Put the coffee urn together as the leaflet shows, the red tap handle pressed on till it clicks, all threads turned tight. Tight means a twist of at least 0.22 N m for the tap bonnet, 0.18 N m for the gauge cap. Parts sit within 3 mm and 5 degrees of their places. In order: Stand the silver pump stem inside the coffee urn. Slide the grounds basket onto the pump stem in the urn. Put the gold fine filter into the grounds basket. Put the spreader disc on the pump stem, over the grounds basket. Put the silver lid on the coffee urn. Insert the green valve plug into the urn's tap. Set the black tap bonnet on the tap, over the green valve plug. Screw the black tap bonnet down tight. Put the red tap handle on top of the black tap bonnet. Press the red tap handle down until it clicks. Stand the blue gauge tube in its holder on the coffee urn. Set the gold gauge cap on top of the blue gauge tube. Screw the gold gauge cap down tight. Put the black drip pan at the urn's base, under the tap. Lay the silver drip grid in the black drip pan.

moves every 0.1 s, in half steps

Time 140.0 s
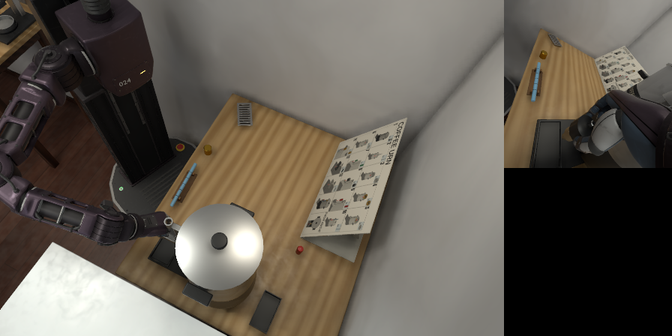C562 R451738328499600500592501539019t512517604i513560605m505537561r491534555l482533549e372676336

R500498500500592500500t502520495i502481495r500500497l501500498
R500498502500584498500t502518496m500500497l501500498
R500498502500580498500r500500498
R500498502500580500500m500500497r500500498l500500498
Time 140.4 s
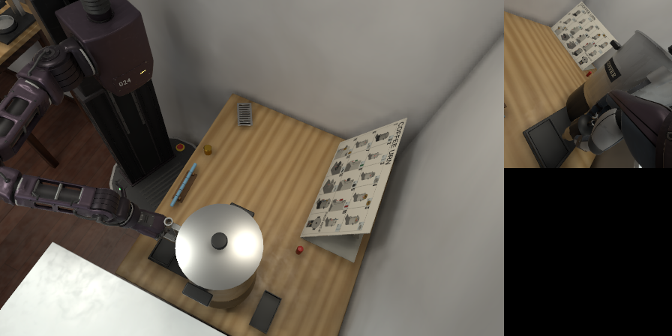C562 R451738328500600500598500482018t513518604i512561605m506537558r492533552l483533547e366672338

R500498500500586500500i503480494r500500498l500500498
R500498500498592500500e516510493
R500498498498602500500m500500498r500500498l500501498
R500498498498608500500
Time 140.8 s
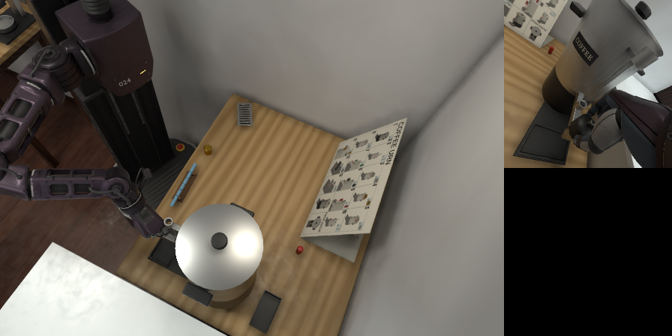C562 R451738328499600500574501432018t513518604i514560605m506537555r492533550l482533545e369674337

R500498500500604498500e575496485
R500498502500600500500m500501498r500501498l500501499
R500498502500588500500
R498498502498574502500e605408505
